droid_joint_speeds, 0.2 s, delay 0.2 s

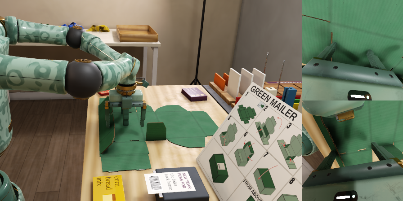R joints 98 17 -98 81 118 -97 9, 541 -63 56, -1 0 -100, 100 -8 -1, 110. L joints 94 16 -100 74 113 -92 82, 563 74 15, 1 0 -100, -8 -100 0, 94. Torso joints 254. Base. Camera 377 -989 542, 24 89 -39, 97 -25 4

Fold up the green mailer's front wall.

[0.00, 0.00, 0.00, -0.01, -0.01, 0.00, -0.01, 0.01, 0.00, 0.00, 0.00, 0.01, 0.00, 0.00, 0.01, 0.14, 0.000, 0.000, 0.000, 0.00]
